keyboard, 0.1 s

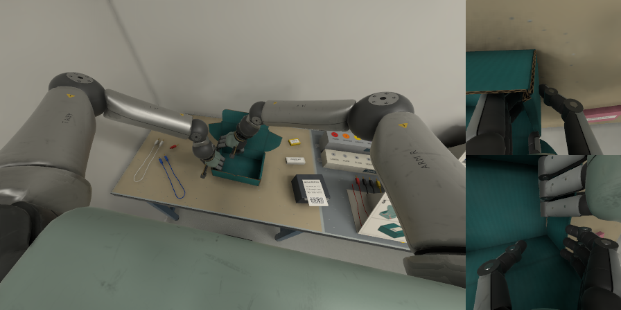R -25 624 450, -37 91 18, -91 -40 13, 61, tips 0 -38 145, 23 44 146, 0 41 146, -23 36 147. L -96 670 405, 5 95 32, -94 -7 33, 4, tips 0 -1 144, 23 -25 145, 0 -23 146, -23 -20 145. Base. Head 11 56. Camera 703, 0 83 56, 100 0 0

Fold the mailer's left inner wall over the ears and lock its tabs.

R> d2 f5 x12 index 0 -2 0 middle 0 -1 0 L> f1 j1 x4 thumb 0 -3 -3 index 0 1 -1 middle 0 2 -1 ring 0 1 -1
